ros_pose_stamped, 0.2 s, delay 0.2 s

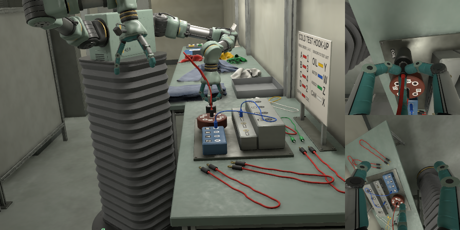R 473 -291 367, 26 -4 -97, -95 17 -26, 142, tips 0 -82 147, 71 41 147, -71 41 147. L 373 197 102, -2 -7 -100, 44 90 -7, 10, tips 0 14 131, 10 -6 130, -12 -7 131. Base. Camera 1413 -1087 561, -68 67 -29, 72 69 -8
right_pose: {position: {x: 0.4734, y: -0.2911, z: 0.3673}, orientation: {x: -0.637, y: 0.760, z: -0.099, w: 0.086}}
right_gripper: {position: 0.1421}
right_thumb: {thumb_x: 0.0000, thumb_y: -0.0819, thumb_z: 0.1467}
right_index: {index_x: 0.0708, index_y: 0.0408, index_z: 0.1467}
right_middle: {middle_x: -0.0708, middle_y: 0.0408, middle_z: 0.1467}
left_pose: {position: {x: 0.3734, y: 0.1970, z: 0.1019}, orientation: {x: -0.224, y: -0.974, z: 0.036, w: 0.004}}
left_gripper: {position: 0.0105}
left_thumb: {thumb_x: 0.0000, thumb_y: 0.0141, thumb_z: 0.1308}
left_index: {index_x: 0.0095, index_y: -0.0063, index_z: 0.1305}
left_middle: {middle_x: -0.0124, middle_y: -0.0069, middle_z: 0.1315}
base: {forward: 0.0000, left: 0.0000, turn_left: 0.000}

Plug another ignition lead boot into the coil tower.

right_pose: {position: {x: 0.4755, y: -0.2905, z: 0.3667}, orientation: {x: -0.637, y: 0.760, z: -0.099, w: 0.085}}
right_thumb: {thumb_x: 0.0000, thumb_y: -0.0818, thumb_z: 0.1467}
right_index: {index_x: 0.0707, index_y: 0.0407, index_z: 0.1468}
right_middle: {middle_x: -0.0707, middle_y: 0.0407, middle_z: 0.1468}
left_pose: {position: {x: 0.3741, y: 0.1985, z: 0.1023}, orientation: {x: -0.224, y: -0.974, z: 0.032, w: 0.009}}
left_gripper: {position: 0.0000}
left_thumb: {thumb_x: 0.0000, thumb_y: -0.0020, thumb_z: 0.1189}
left_index: {index_x: -0.0099, index_y: 0.0058, index_z: 0.1118}
left_middle: {middle_x: 0.0113, middle_y: 0.0064, middle_z: 0.1098}
base: {forward: 0.0001, left: 0.0000, turn_left: 0.000}
